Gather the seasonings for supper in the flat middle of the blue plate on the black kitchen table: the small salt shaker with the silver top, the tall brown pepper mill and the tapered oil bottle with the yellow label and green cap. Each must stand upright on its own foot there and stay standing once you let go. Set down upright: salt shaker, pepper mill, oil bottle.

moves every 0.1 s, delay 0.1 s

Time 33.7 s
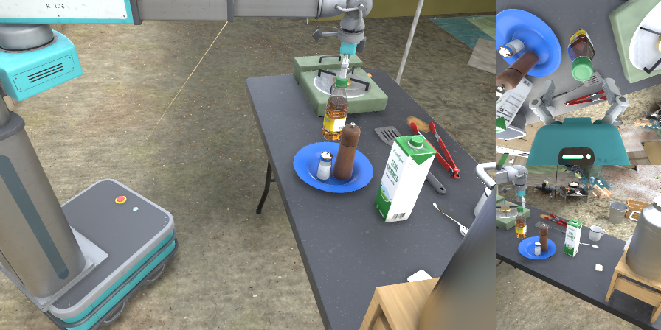C540 R573619504500600499530501595070e548570505

hold
hold
R500505500e500505499
R500513500e500514499
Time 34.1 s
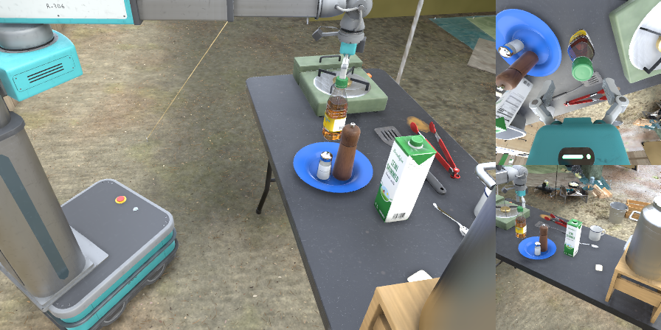C540 R573619504500600500530500595070e547570505

R500520500e500519499
R500522500e500522499
R500518500e500518499
R500509500e500509499
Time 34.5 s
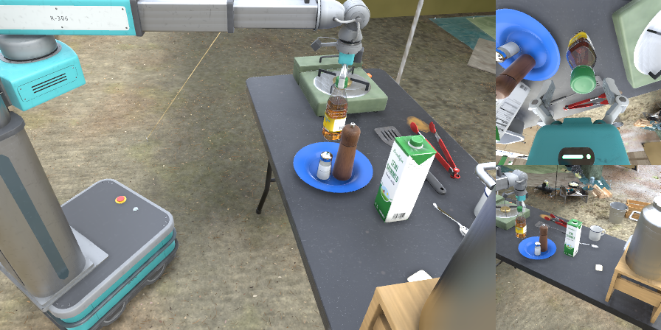C540 R573628504500600500530500595070e547578505

hold
hold
R502499503
R503500505500500500460
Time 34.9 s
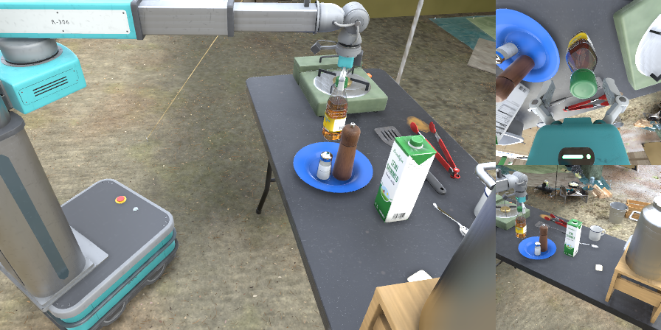C540 R573629504500600500530500595070e547580505

R502500504500500500460
R501500502500500500460
R500500500500500500460
R500500500500500500465
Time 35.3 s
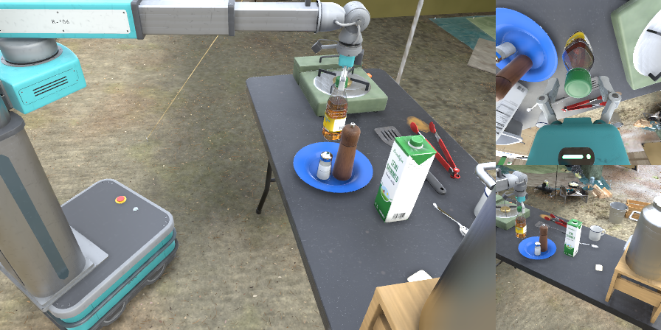C540 R574629506500600500530500595054e548580506

hold
hold
hold
hold
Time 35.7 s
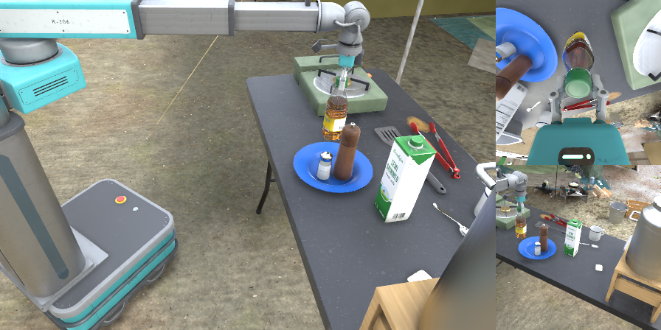C540 R574629505500600500530500595035e548580506

hold
hold
hold
R500498500
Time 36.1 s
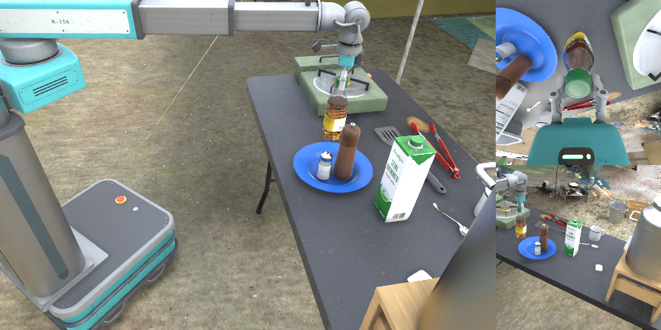C540 R574629505500600499530500595035e548580506

R500491500e500491499
R500482500e500483499
R499476500e500478499
R500476500e500478499
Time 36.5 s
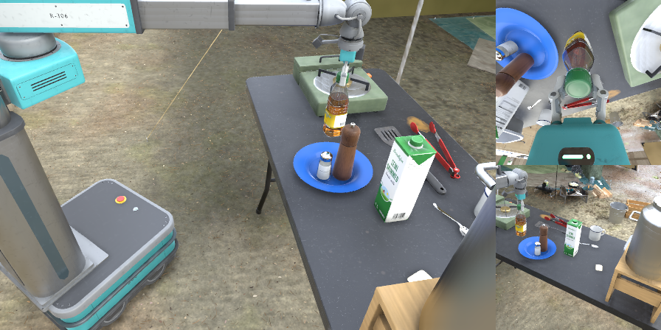C540 R574624506500600500530500595035e548576506

R500480500e500482499
R500489500
hold
hold
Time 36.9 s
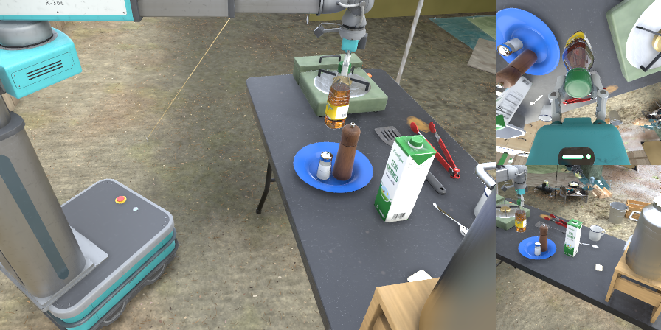C540 R574617505500600500530500595035e548568506

hold
hold
R498499495
R496499488
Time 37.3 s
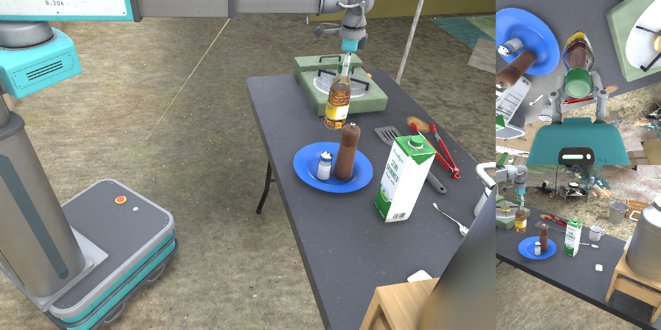C540 R574618505500600500530500595035e548569506

R493499477
R490499468
R488499461
R487499458
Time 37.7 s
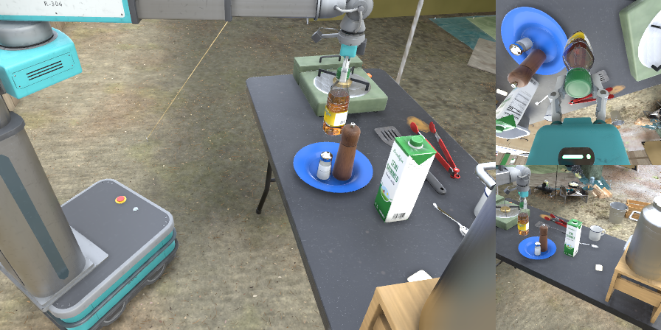C540 R570618494500600500530500595035e546569498

R487499458
R488499459
R490499465
R492499473
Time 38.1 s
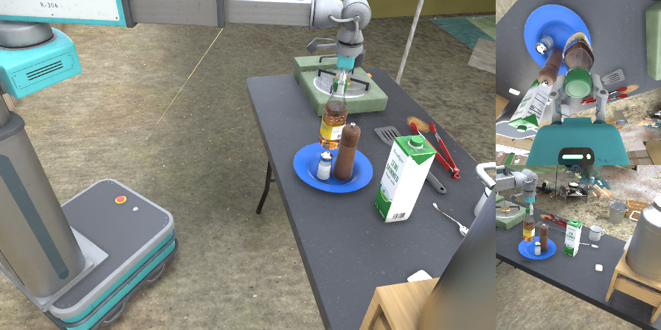C540 R565618476500600500530500595035e540569482

R494499482
R496500489
R498500495
hold
